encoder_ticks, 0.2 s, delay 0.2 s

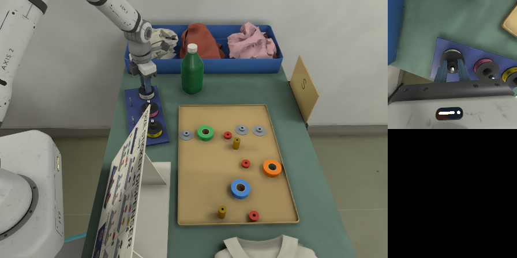R joints -45 49 94 0 37 30, 467 411 51, 0 0 -100, 27 -96 0, 22. Torso joints 489. Base. Camera 365 -398 720, 22 62 -75, 95 -32 1
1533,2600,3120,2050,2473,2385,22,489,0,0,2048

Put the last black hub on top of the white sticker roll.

1533,2603,3119,2050,2471,2385,39,489,0,0,2048
